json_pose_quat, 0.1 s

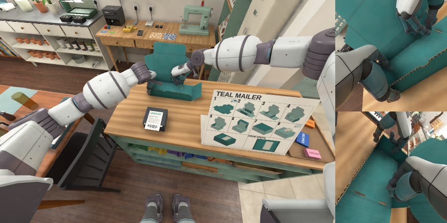R 755 -76 48, 14 -6 -99, 30 95 -1, 0, tips 19 55 151, 29 64 155, 6 67 151. L 715 114 46, 7 13 -99, -98 19 -5, 42, tips 22 -13 154, 25 -97 155, 9 -54 90. Base. Head 0 56. Camera 107 -2 647, 56 0 -83, 0 -100 0
{"right": {"position": [0.755, -0.076, 0.048], "rotation": [0.074, 0.153, 0.985, -0.019], "gripper": 0.000, "thumb": [0.019, 0.055, 0.151], "index": [0.029, 0.064, 0.155], "middle": [0.006, 0.067, 0.151]}, "left": {"position": [0.715, 0.114, 0.046], "rotation": [0.070, -0.637, 0.767, 0.027], "gripper": 0.042, "thumb": [0.022, -0.013, 0.154], "index": [0.025, -0.097, 0.155], "middle": [0.009, -0.054, 0.090]}, "base": [0.000, 0.000, 0.000], "head": [0.000, 0.978]}

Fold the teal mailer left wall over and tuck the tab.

{"right": {"position": [0.763, -0.073, 0.046], "rotation": [0.073, 0.148, 0.986, -0.019], "thumb": [0.026, 0.083, 0.138], "index": [0.029, 0.042, 0.144], "middle": [0.006, 0.066, 0.150]}, "left": {"position": [0.715, 0.122, 0.020], "rotation": [0.048, -0.641, 0.764, 0.052], "gripper": 0.041, "thumb": [0.022, -0.015, 0.154], "index": [0.022, -0.100, 0.155], "middle": [0.009, -0.054, 0.091]}, "head": [0.000, 0.976]}
